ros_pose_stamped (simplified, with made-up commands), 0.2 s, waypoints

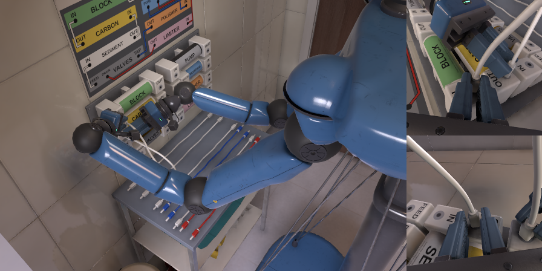R 652 225 1047, 41 83 -38, 0 42 91, 21. L 652 244 1117, 40 -75 -52, 1 57 -82, 13. Base. Camera -58 728 1831, 45 -56 -70, -81 -59 -5
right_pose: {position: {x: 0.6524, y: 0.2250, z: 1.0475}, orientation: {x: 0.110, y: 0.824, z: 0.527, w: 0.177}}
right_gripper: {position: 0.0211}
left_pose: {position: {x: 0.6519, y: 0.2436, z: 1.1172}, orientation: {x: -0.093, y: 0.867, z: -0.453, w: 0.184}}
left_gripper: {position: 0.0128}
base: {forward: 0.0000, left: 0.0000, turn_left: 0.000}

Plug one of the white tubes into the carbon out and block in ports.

right_pose: {position: {x: 0.6524, y: 0.2252, z: 1.0471}, orientation: {x: 0.111, y: 0.824, z: 0.527, w: 0.177}}
right_gripper: {position: 0.0287}
left_pose: {position: {x: 0.6522, y: 0.2437, z: 1.1168}, orientation: {x: -0.094, y: 0.867, z: -0.453, w: 0.184}}
left_gripper: {position: 0.0288}
